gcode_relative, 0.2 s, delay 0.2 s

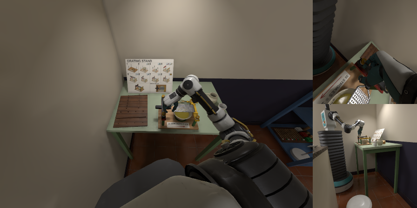R 391 -287 1020, 0 0 -100, 22 98 1, 17, tips 16 22 124, 16 63 124, 6 44 74, -10 40 66, -22 39 59. Base. Head -26 49. Camera 62 -40 1548, 59 -28 -75, -43 -90 0

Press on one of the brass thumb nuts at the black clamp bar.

G91 G1 X0.0 Y0.0 Z0.0 A0.0 B0.0 C0.0 S20.9
M100 (index) -0.5 4.9 0.6
